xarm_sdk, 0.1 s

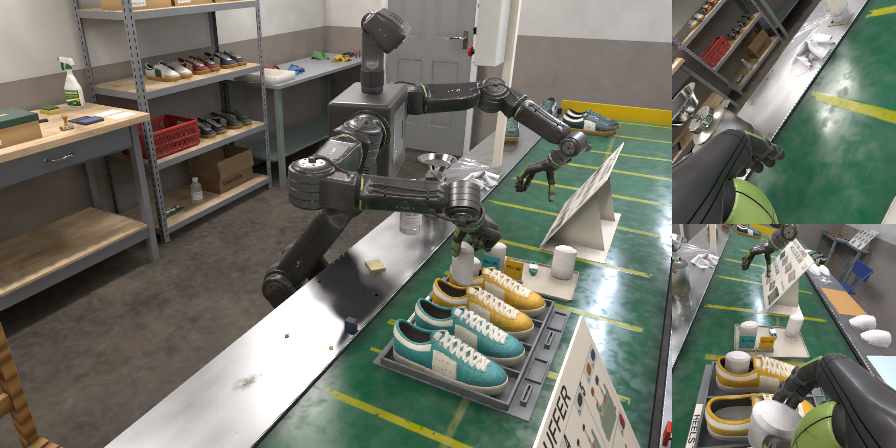R 322 -371 255, -26 26 -93, 66 75 3, 28, tips 15 25 124, 24 68 125, 7 68 125, -10 43 56, -22 42 51. L 517 305 143, -3 -2 -100, 76 -65 -1, 94, tips 15 7 124, 21 -101 126, 4 -101 125, -13 -102 121, -28 -99 105. Base. Camera 356 -1493 837, -26 87 -43, 96 28 -1
right.set_servo_cartesian([321.9, -371.3, 255.3, 178.3, -21.5, 139.5])
right.set_gripper_position(249)
right.move_thumb(15.3, 25.2, 124.1)
right.move_index(23.6, 68.4, 125.3)
right.move_middle(6.6, 68.2, 125.0)
right.move_ring(-9.9, 43.2, 55.8)
right.move_little(-21.9, 41.8, 50.9)
left.set_servo_cartesian([516.9, 305.1, 142.9, -179.7, 1.8, 49.7])
left.set_gripper_position(830)
left.move_thumb(15.0, 7.4, 123.9)
left.move_index(20.8, -101.4, 125.6)
left.move_middle(3.7, -101.3, 125.4)
left.move_ring(-12.9, -101.6, 121.3)
left.move_little(-27.7, -99.0, 104.7)
base.move(0.0, 0.0, 0.0)

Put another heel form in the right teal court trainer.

right.set_servo_cartesian([290.8, -408.9, 241.1, 178.7, -21.8, 148.8])
right.set_gripper_position(115)
right.move_thumb(17.3, 41.2, 120.1)
right.move_index(22.6, 60.2, 123.5)
right.move_middle(5.6, 61.2, 123.0)
right.move_ring(-10.0, 43.4, 55.6)
right.move_little(-21.5, 41.7, 50.9)
left.set_servo_cartesian([517.0, 305.3, 142.9, -179.6, 1.8, 49.8])
left.set_gripper_position(832)
left.move_thumb(15.0, 7.5, 123.9)
left.move_index(20.3, -101.1, 125.4)
left.move_middle(3.7, -102.3, 125.4)
left.move_ring(-12.8, -101.2, 122.1)
